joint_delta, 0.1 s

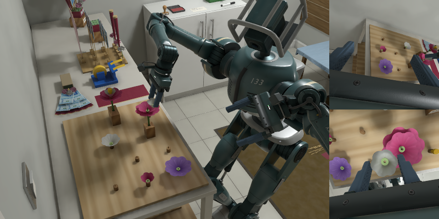R joints 127 54 -105 125 -83 87 82, 406 -207 237, 32 -6 -94, -22 -98 -1, 50. L joints 56 69 -2 137 92 -81 -134, 377 221 386, 74 -49 -45, -41 -87 27, 110. Torso joints 333. Base. Camera 932 735 1021, -41 -68 -61, -84 55 -4

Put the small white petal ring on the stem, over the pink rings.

R492565491500476508439499
